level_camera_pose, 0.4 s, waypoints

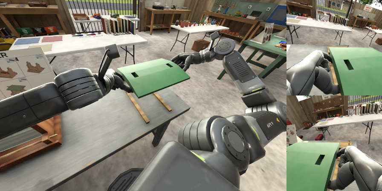R 176 272 459, -65 67 -36, -48 1 88, 47, tips 11 5 123, 15 90 124, 6 44 75, -10 40 66, -21 39 60. L -49 271 326, 63 67 40, 55 -1 -83, 47, tips 11 -4 123, 15 -89 124, 7 -43 74, -10 -40 66, -21 -39 60. Base. Head -46 42. Camera 480, 5 72 69, 100 -7 0
R544568365435567464452501588047t500500500i500500500m500500500r500500500l500500500 L488568332563567540555499417047t500500500i500500500m500500500r500500500l500500500 B500500500 E500500

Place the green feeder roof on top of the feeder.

R531551359436568463450501587046t501500500i504497501r501500500l501499500 L477550327563567539553499415044t500499500i504504500r500499500 E501500
